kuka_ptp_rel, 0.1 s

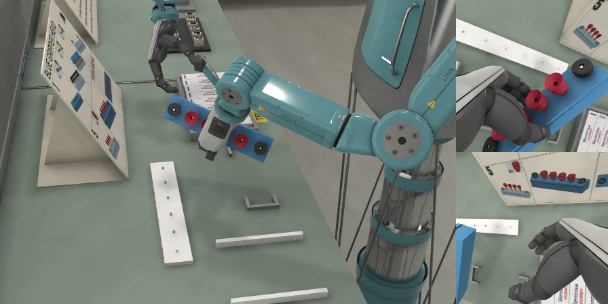R joints 65 38 -79 49 117 -72 37, 495 -220 170, -51 77 -39, 59 -1 -81, 68, tips 15 6 124, 21 89 126, 4 89 125. L joints 32 12 -36 85 48 -82 97, 449 -3 151, -24 -86 -45, -45 -31 84, 44, tips 15 -18 124, 20 -77 125, 3 -77 125. Torso joints 478. Base. Camera 645 1084 805, -17 -82 -54, -98 18 3

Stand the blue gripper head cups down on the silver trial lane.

R: PTP_REL {A1 -0.37, A2 -0.98, A3 0.29, A4 -1.26, A5 1.27, A6 -0.25, A7 3.01}
L: PTP_REL {A1 -0.09, A2 0.32, A3 0.91, A4 -1.16, A5 2.39, A6 0.75, A7 1.39}
L: GRIP(28.8)
L: SET_thumb({thumb_x -1.3, thumb_y 0.6, thumb_z 0.2})
